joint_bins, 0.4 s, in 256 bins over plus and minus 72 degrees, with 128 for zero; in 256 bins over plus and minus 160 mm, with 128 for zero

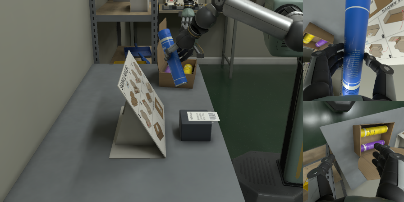R joints 120 54 -112 97 -71 37 48, 544 -240 206, -1 44 -90, -1 90 44, 99, tips 0 -59 145, 23 58 147, 0 58 147, -23 58 147. L joints 129 88 -107 108 -68 17 -13, 545 418 252, 54 -39 -75, 63 77 5, 45, tips 0 32 144, 23 -30 147, 0 -31 146, -23 -30 146. Torso joints 653. Base. Camera 391 1701 624, 17 -90 -40, -98 -18 -1

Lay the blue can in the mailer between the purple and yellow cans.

128 128 128 128 128 128 128 201 128 128 128 128 128 128 128 128 128 128 128 128 141 90 111 131 115 147 129 61 128 128 128 128 128 128 128 128 128 128 128 128 128 128 128 128
